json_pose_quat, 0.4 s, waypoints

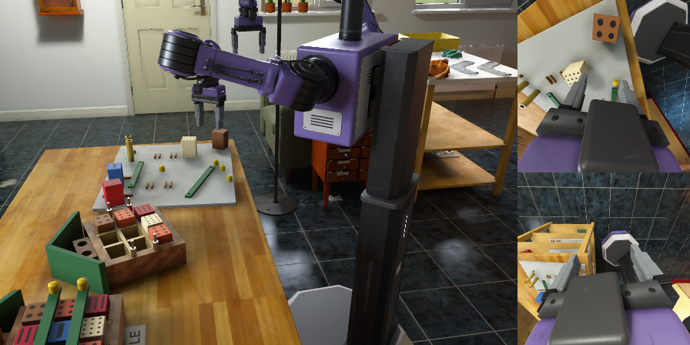R 529 -245 278, 0 0 -100, -62 -79 0, 94. L 437 132 121, 0 1 -100, -99 -10 0, 59. Base. Camera -406 1239 596, 47 -78 -42, -86 -52 0
{"right": {"position": [0.529, -0.245, 0.278], "rotation": [0.000, -0.945, 0.327, 0.000], "gripper": 0.094}, "left": {"position": [0.437, 0.132, 0.121], "rotation": [0.002, -0.743, 0.670, 0.004], "gripper": 0.059}, "base": [0.000, 0.000, 0.000]}

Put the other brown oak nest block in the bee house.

{"right": {"position": [0.529, -0.244, 0.278], "rotation": [0.001, -0.945, 0.327, 0.001]}, "left": {"position": [0.455, 0.054, 0.106], "rotation": [0.003, -0.763, 0.647, -0.001]}}
